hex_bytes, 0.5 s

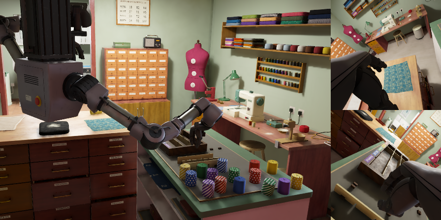R 170 542 1487, -3 100 7, -43 -8 90, 19, tips 15 30 124, 22 64 125, 5 64 125, -11 40 66, -27 38 59. L -573 168 1993, 0 100 0, -64 0 -77, 96, tips 15 12 123, 26 -105 124, 5 -106 125, -16 -106 122, -40 -102 103. Base. Camera 1545, 1 24 97, 100 -3 0

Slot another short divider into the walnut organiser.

8137228868037FA81DCD3800800800800800800800800800800800800800800800800800800800800800000800800800800800800800800800800800800800800800800800800
